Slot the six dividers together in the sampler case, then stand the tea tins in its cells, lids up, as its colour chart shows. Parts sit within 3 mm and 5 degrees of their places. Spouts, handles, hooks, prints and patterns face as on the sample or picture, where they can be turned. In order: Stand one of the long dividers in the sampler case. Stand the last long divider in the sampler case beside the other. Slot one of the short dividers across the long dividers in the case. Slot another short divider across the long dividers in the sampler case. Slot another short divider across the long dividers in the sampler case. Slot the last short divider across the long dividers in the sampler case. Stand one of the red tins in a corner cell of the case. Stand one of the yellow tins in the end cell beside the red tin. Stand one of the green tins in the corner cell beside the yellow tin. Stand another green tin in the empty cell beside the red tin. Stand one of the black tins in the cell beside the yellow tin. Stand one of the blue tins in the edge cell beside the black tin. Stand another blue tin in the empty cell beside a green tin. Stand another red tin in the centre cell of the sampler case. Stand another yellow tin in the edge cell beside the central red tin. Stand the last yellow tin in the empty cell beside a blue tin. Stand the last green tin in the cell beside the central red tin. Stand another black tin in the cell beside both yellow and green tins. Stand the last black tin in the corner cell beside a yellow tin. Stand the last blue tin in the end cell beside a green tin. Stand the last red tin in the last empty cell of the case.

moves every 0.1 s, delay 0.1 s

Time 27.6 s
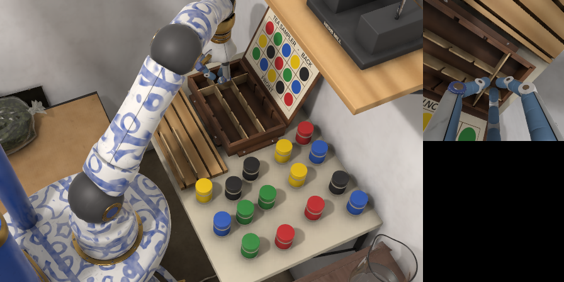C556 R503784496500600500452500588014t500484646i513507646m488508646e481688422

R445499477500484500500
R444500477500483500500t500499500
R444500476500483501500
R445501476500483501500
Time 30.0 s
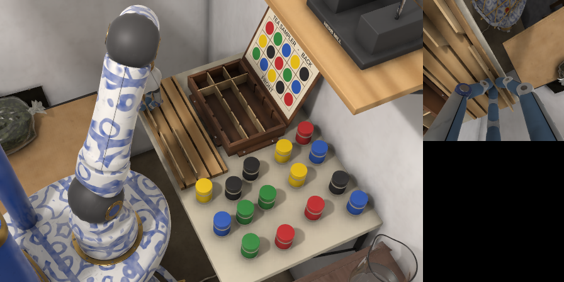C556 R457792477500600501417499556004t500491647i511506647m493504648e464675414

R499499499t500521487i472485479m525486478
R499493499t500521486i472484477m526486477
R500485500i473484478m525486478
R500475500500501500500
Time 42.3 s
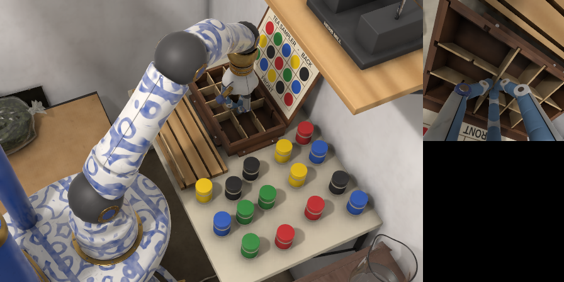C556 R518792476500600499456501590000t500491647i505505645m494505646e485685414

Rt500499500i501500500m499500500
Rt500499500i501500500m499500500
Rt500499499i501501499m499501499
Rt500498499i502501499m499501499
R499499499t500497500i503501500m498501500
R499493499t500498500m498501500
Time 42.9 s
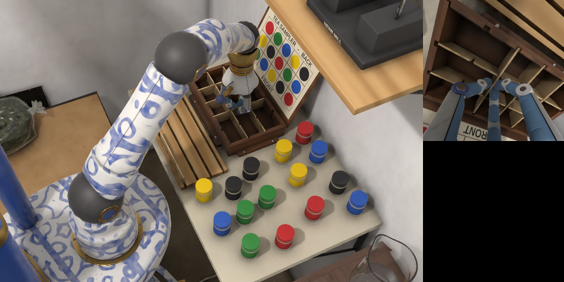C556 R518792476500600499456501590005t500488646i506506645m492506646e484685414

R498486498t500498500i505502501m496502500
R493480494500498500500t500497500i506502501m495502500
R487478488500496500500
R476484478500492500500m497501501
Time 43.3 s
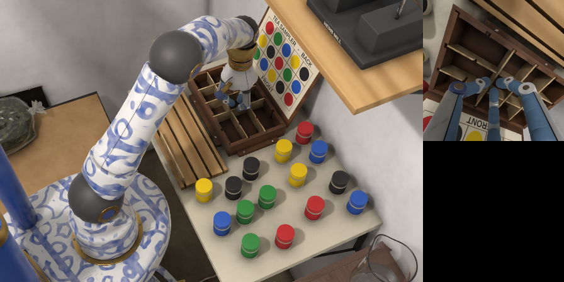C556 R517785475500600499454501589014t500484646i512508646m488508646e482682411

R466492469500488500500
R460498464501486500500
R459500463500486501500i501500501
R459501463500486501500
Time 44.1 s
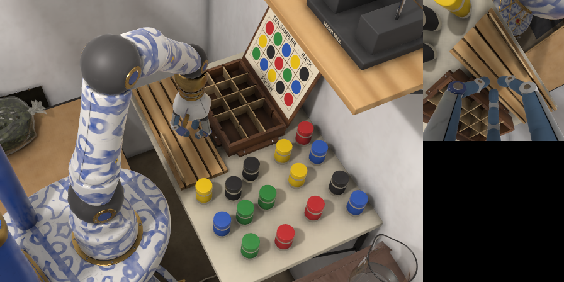C556 R487783447501600501425500566018t500483646i515509647m486509647e458666392

R469505473500490501500
R480507482499493501500
R490508491
R496506497
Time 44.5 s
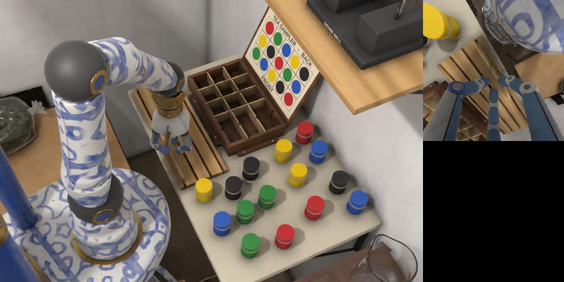C556 R477785437500600500417500556018t500483646i515508647m486509647e446664386

hold
hold
hold
R500507498501500500500
R500513498t500503500i497498500m502498500
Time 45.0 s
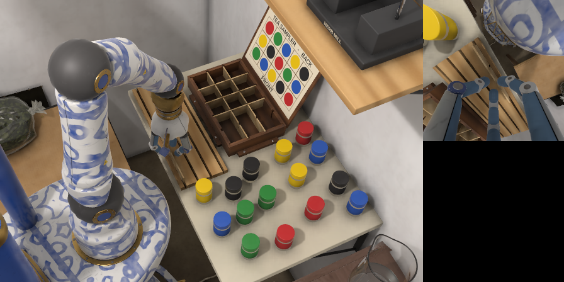C556 R477786437500600500417500556018t500483646i515508647m486509647e447664386

R500515499t500505500i495497500m504497500
R499512499t500505500i495497500m504497500
R499507498t500505500i495497500m505497500
Rt500505500i495497500m505497500
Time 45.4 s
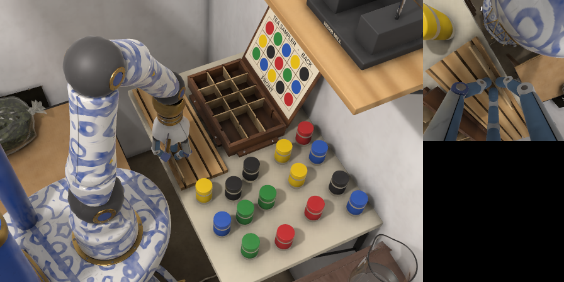C556 R477792437500600501417500556009t500488647i511506647m489506647e453665389

Rt500499500i499499499m505497500
R499500499t500499500m506497500
Rt500509495i486492492m511495493
Rt500518490i476487484m520489484
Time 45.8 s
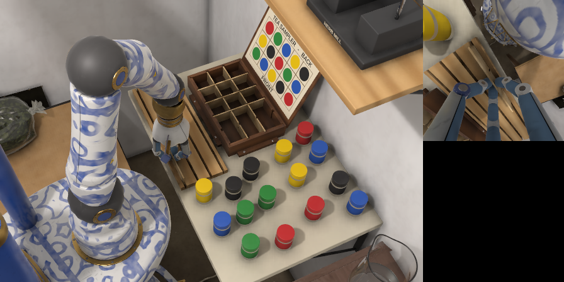C556 R477792437500600501417500556005t500489647i511505648m493503648e453665389

Rt500524485i469483475m527486475
R499498499t500522486m526486477
R499492499i470483476
R500484499
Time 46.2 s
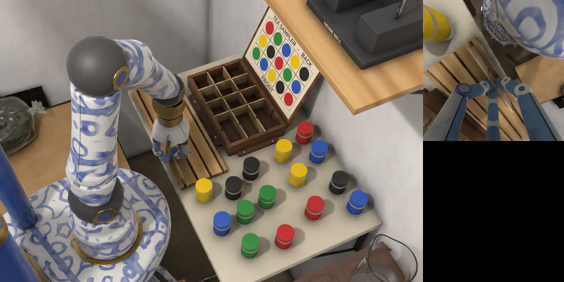C556 R477792437500600501417500556000t500493645i508505647m495502646e453665389

R501475500501501499500
R503469501500504500500
R512474506500512500500
R523484511500520500500
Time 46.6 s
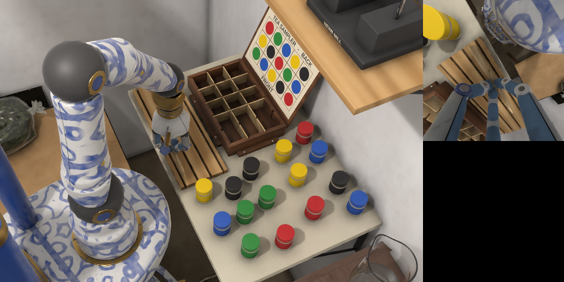C556 R478783438501600501419500558000t500493645i508505647m495502646e444664385

R529494514500527501500
R531498515500530500500
R531500515500532500500
R531501516500532500500
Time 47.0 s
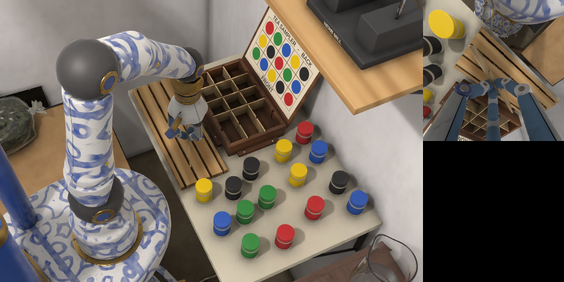C556 R489778444500600501444499583000t500493645i508505647m495502646e451665388

R531501515500532500500
R531500515501532499500
R530500515501532499500
R530500516500532499500
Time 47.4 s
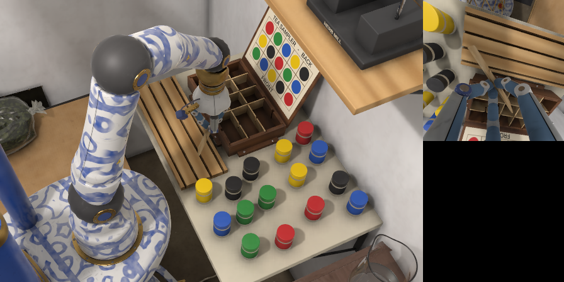C556 R502778451500600501487499599000t500493645i508505647m495502646e463668393

R531500516500532500500
R531501516500532500500
R531502515501529499500
R529503515501524499500
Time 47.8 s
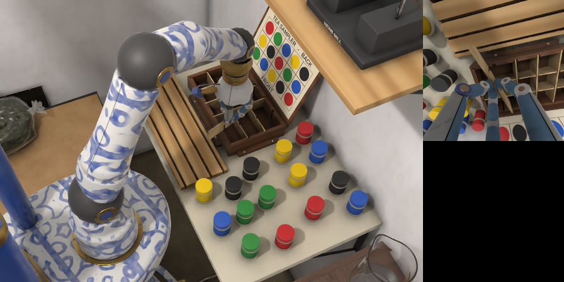C556 R515778458499600500533500594000t500493645i508505647m495502646e472672400

R521504510501516499500
R512506506500508499500
R504506502
R501505500
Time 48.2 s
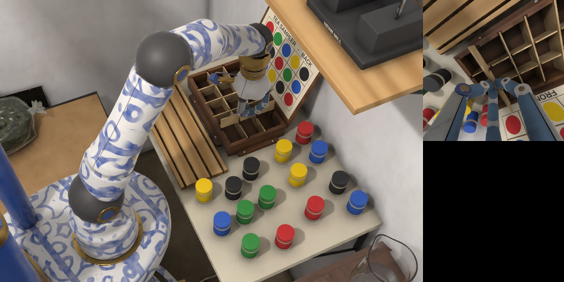C556 R525780463500600501556499583000t500493645i508505647m495502646e478677405

hold
hold
hold
R498501499502500501500
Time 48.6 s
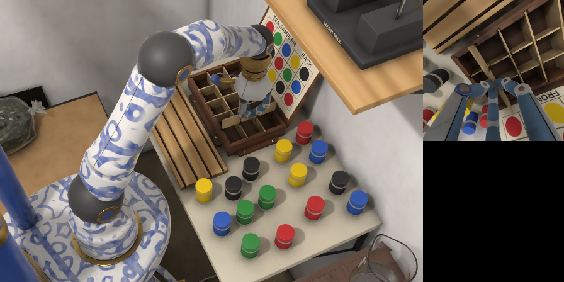C556 R525781464500600501556499583000t500493645i508505647m495502646e479677406

R498502499504499501500
R498502499
R498503499
R499505500
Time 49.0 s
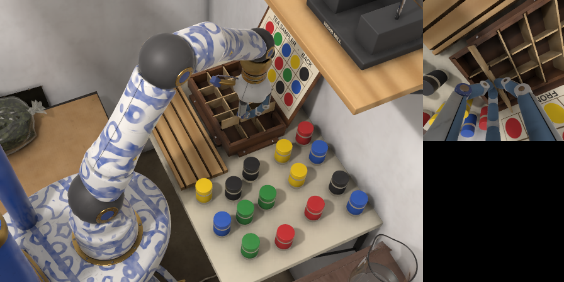C556 R525782464499600504555497583000t500493645i508505647m495502646e479677404

R499507499
R499509499
R499513499
R499517499
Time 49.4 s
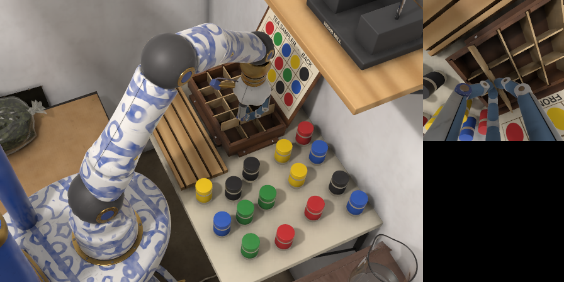C556 R525785464499600504555497583000t500493645i508505647m495502646e480678405

R498519499
R499516499
R499511498
R499505499
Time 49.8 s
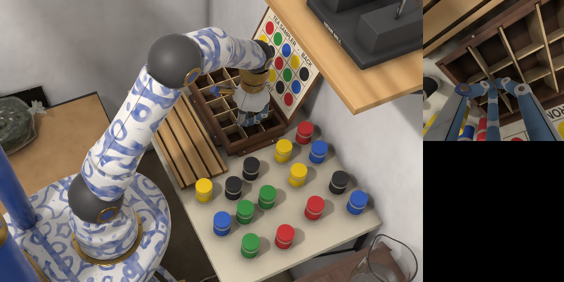C556 R525791464499600504555497583000t500493645i508505647m495502646e482680407

R499502499
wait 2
R499501499t500511494i484491490m514493490
R499500499t500499500i499500500m501500500
Ri501500500m499500500
Rt500499500i501500500m499501500
Rt500499499i501500499m499501499
R499499499t500498499i501501499m498501499
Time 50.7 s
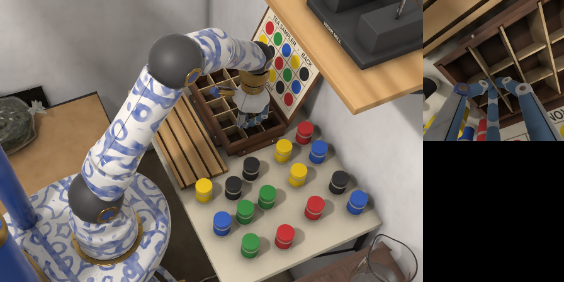C556 R525792464499600504555497583003t500491646i510506648m493503646e482680407

R499491499t500497499i502501499m498502499
R500481499t500497500m497502500e504501497
R501470497500498500500t500492501i506504500m492506501
R503465492500496500500t500487501i510506500m487508501
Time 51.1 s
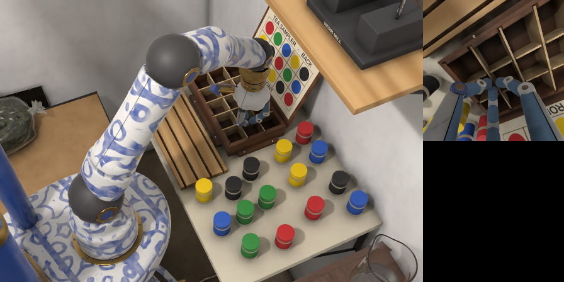C556 R525788464499600504555497583008t500488645i512507646m491504645e481679406

R511471478500492500500t500483501i514508500m485510501
R521483463500488500500t500487501i512507500m487508501
R527494452499485500500
R528499449499484500500t500497500
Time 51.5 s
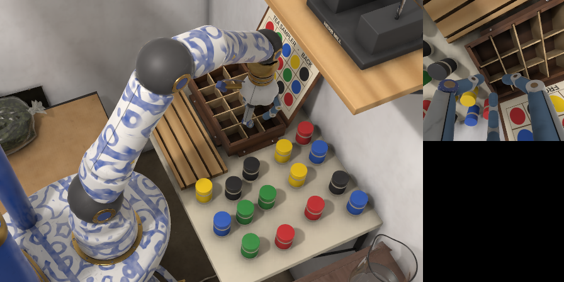C556 R530777456499600504546497589041t500470646i525514646m476514647e479675398

R528501449499484499500
R529501448499484499500
R528501448499484499500
R529501448499484499500
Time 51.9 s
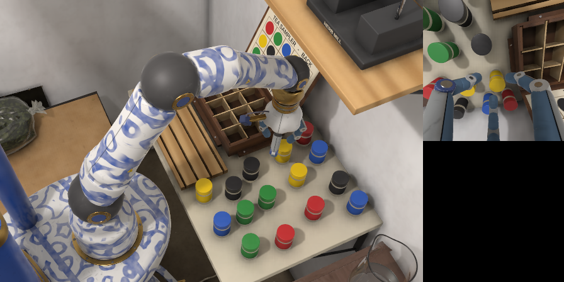C556 R543776435499600503524497597049t500468646i528516646m472516647e482675390

R529501448499484499500
R528502449499484499500
R526505452499486499500
R523508457499489499500
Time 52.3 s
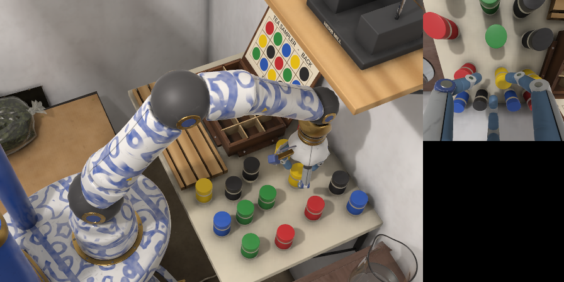C556 R556777414500600502501498600049t500468646i528516646m472516647e487677381

R515511472499493499500
R507512486
R501509495
hold
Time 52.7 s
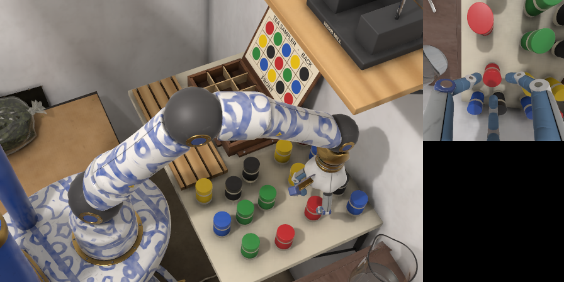C556 R563781401500600501489499599049t500468646i528516646m472516647e492680377

hold
hold
R499508500
R498515500t500502500i498499500m503498500
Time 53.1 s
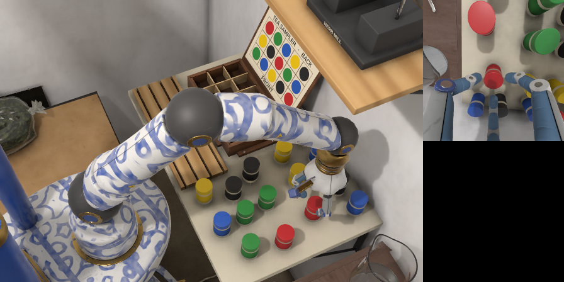C556 R564782401501600501490499599049t500468646i528516646m472516647e492680377

R498515500t500505500i496498500m505497500
R498510499i496498500
Rt500504500i496498500m505497500
Rt500504500i496498500m505497500
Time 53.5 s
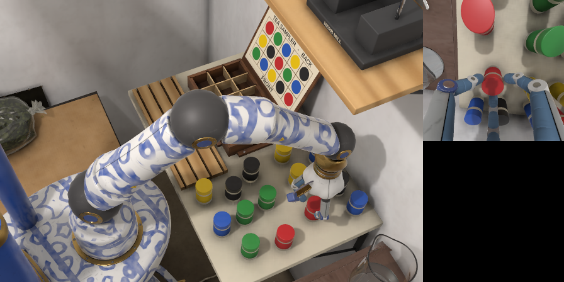C556 R563787401501600501490499599041t500472646i525515646m476514647e494682377

Rt500499500i496498500m501500499
Rt500499500i496497500m500500499
R499501499t500508497i491495496m512493495
R499500499t500516495i484490492m520489491
R499494499t500517494i482490491m522488490
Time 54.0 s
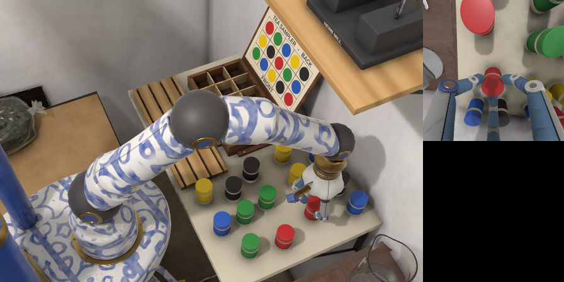C556 R563787401501600501490499599036t500472646i521512647m477513647e494682377

R499486500i482490491m520488490
R499472501500498500500
R497461505500496500500
R491463519500494500500
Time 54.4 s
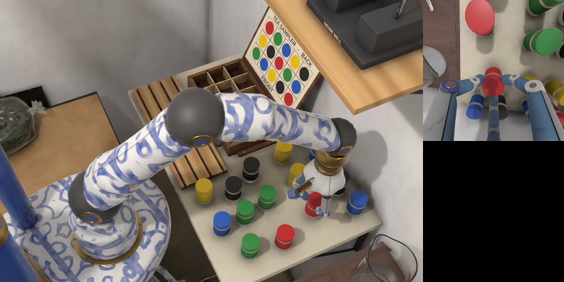C556 R563781401501600501489500599034t500474646i521512646m479513646e491680377

R485473534500493500500t500517493i479489489m522486488
R480487545500492501500t500519491i477488487m525485486
R478496549500492501500t500521490i474487485m527483484
R477501551500492500500t500519492i477488488m524485487
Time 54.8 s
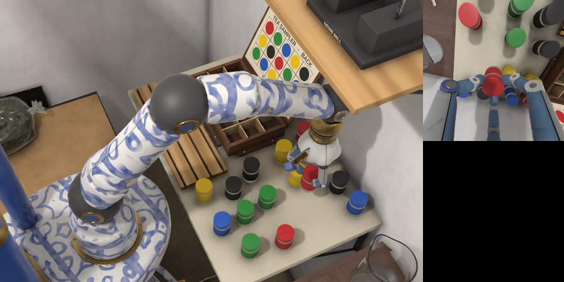C556 R558769414501600500479500598034t500474646i521512646m479513646e485676381

R478501552501492500500t500514494i482491491m520487490
R477501551501492500500
R478501551501492500500
R477501552500491500500t500515494
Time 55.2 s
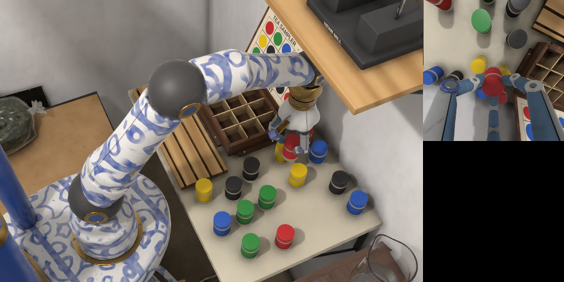C556 R548769436501600500468500595034t500474646i521512646m478513647e484676388

R477501552500491500500
R477501552501492500500
R478501551501492500500
R478501551501492500500
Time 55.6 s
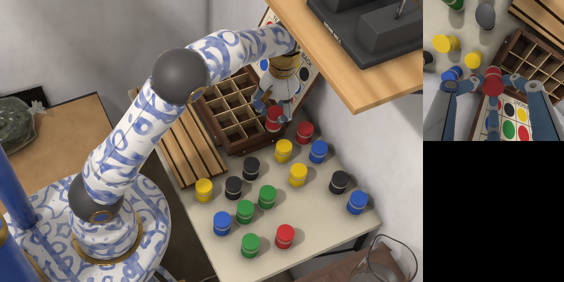C556 R539770458500600500457500590034t500474646i521512646m478513647e485678398

R478502552501492500500
R477502551501492500500e514526534
R477501551501491500500e512528536
R478501551501492500500
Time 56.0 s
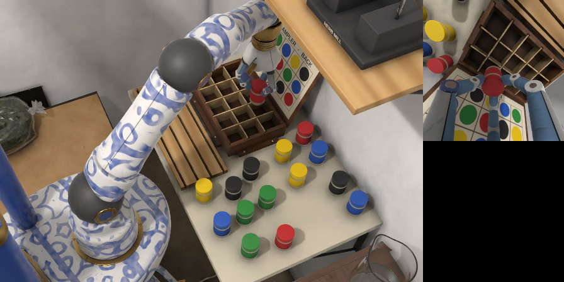C556 R529770480500600500446500584034t500474646i521512646m478513647e487684409

R478502550500492500500
R479503547500493500500t500516493i481490490m522487488
R481504541501494499500
R486507528t500518492i478489488m524486486
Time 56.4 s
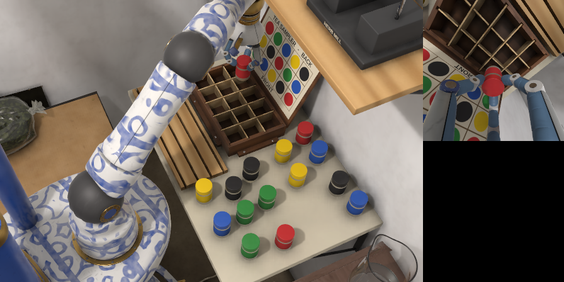C556 R520771501499600500437500578034t500474646i521512646m478513647e487694424

R491508515t500520491i476488486m527484484
R496506505t500515494i482491491m520487489
hold
hold
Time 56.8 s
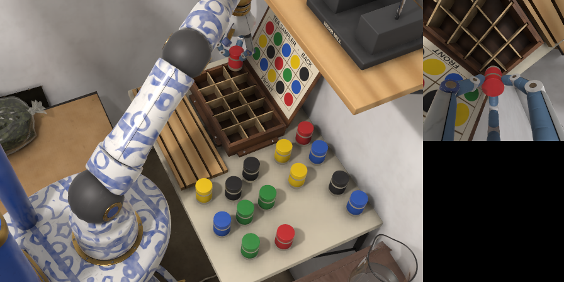C556 R516773509500600501435500576034t500474646i521512646m479513646e486699431

hold
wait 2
R499500497
hold
hold
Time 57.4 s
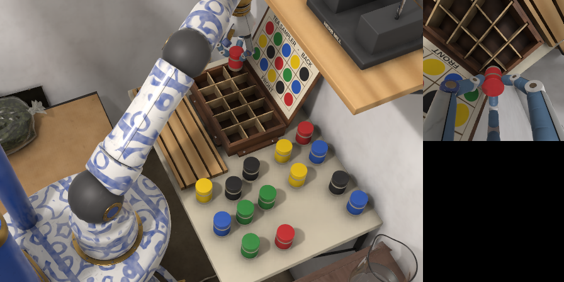C556 R516773509500600501435499576034t500474646i521512646m478513646e486699430

hold
R499505498
R498511498501499499500
R498520498
R498524498
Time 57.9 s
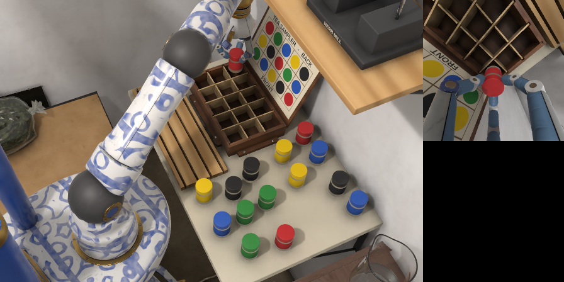C556 R516776509501600501435499576034t500474646i521512646m478513646e486699430

R499521498
R499515498t500511496i486494495m516491493
R499508498t500504499i495498499m506497498
R499505499t500499500i501500500m499500500
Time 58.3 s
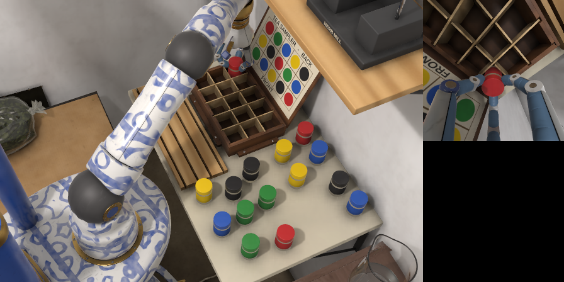C556 R516784509501600502434499575034t500474646i521512646m478513646e488701431

Rt500499500m499500500
Rt500498500i501501500m499500500
Rt500498500i502501500m498501500
Rt500495500i505503500m495503500
hold
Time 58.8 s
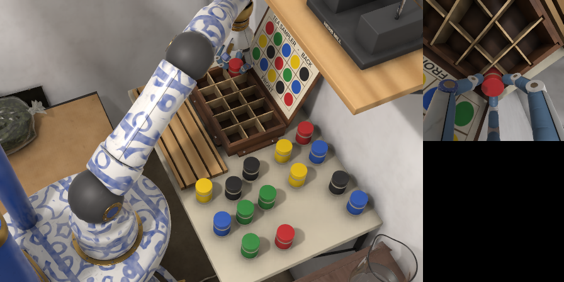C556 R516785509501600502434499575040t500471647i523513647m476514647e488701431

Rt500498500
R499499498i502501500
R499492498
R499484496
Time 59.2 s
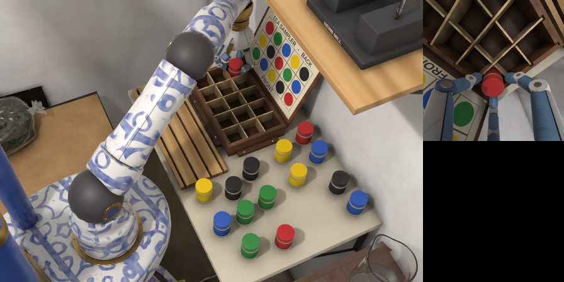C556 R516785509501600502434499575049t500467647i528516646m472516647e488701431

R503478487500499500500
R509477475500498500500
R515485460500496500500
R519494450500494501500
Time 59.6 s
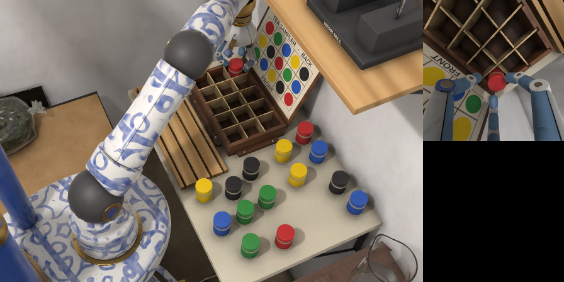C556 R518777504501600502433500574049t500468647i528516647m472517647e487696426

R521500445500493501500
R521501445500492501500
R520501446499492500500
R520501446499492500500
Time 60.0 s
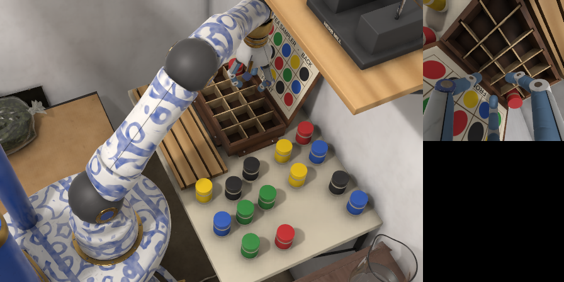C556 R527776483500600502426499567049t500468647i528516647m472517647e489687410

R520501446499492500500
R521501445499491500500
R521501445499491500500
R520502446499492501500e512503475
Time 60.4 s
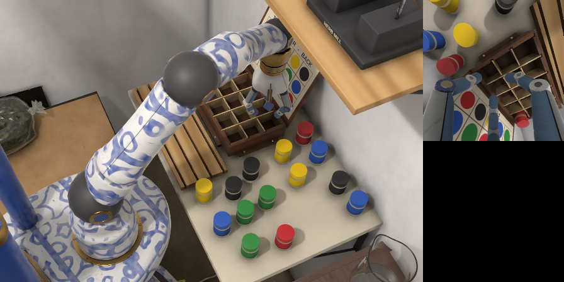C556 R537776461501600502418500558049t500468647i528516647m472517647e490681397

R518505450499493501500
R516508456500495500500
R511511471500497500500
R504512486
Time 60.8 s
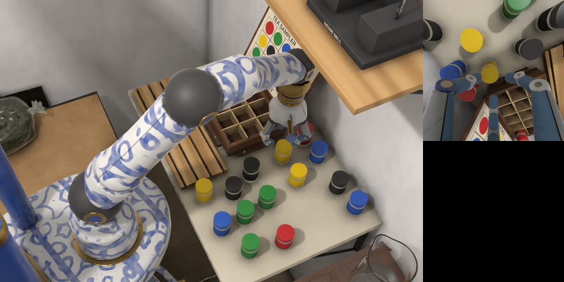C556 R546778441500600501413499549049t500468647i528516647m472517647e491680386

R501509495
hold
hold
hold
